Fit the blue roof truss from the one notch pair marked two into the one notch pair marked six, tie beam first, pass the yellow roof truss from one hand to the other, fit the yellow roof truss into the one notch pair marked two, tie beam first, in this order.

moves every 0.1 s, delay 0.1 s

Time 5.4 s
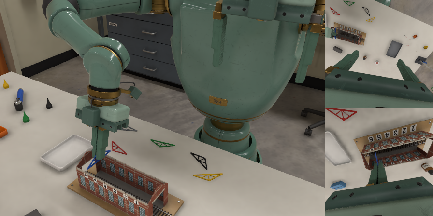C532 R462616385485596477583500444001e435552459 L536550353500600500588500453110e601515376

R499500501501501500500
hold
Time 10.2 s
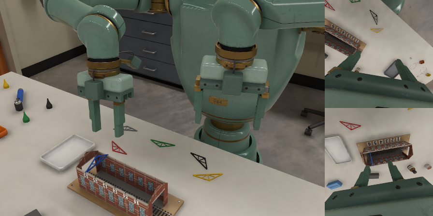C532 R473596387504598481589488455050e434542460 L532593376501600500598499482100e603533369

R528457507503490487500 L496549528500490500500
R528458507503490488500 L496549528500490500500
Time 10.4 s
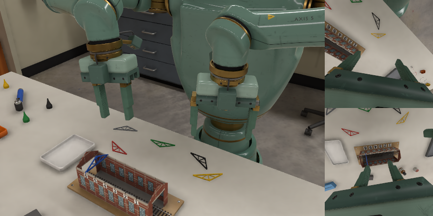C532 R479587389515598484590480462050e435539460 L531604382500600500599500489100e599538368

R525461506503491489500 L496547526500491501500
R519470504503493491500 L497542520500493501500
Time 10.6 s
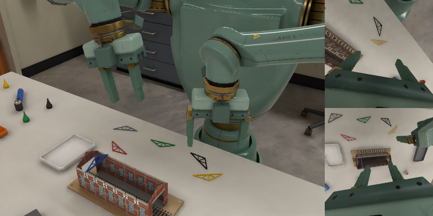C532 R486576390527596489591471469050e437536458 L530618389500600499600500499100e595543368

R512481503502496494500 L498535513500495501500
R506491502 L499524506
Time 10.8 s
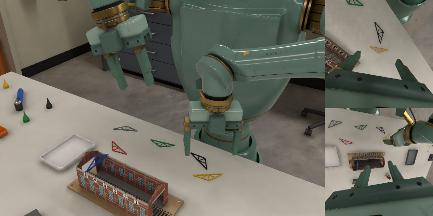C532 R488572391531595491590468472050e438534458 L530624392500600499600500502100e593548368

L500514502
L500506500500500500500
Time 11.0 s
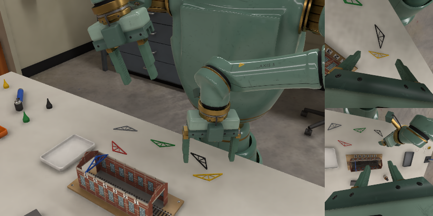C532 R489571391532594491590467472050e438534458 L529629393500600500600500503100e592550368

hold
hold
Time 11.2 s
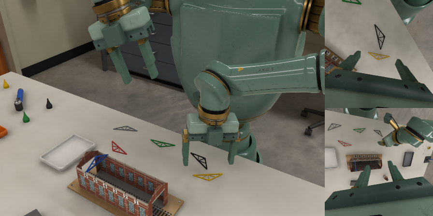C532 R489571391532594491590467472050e438534458 L529630393500600500600500503100e592551368

hold
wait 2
L501502500500500500493
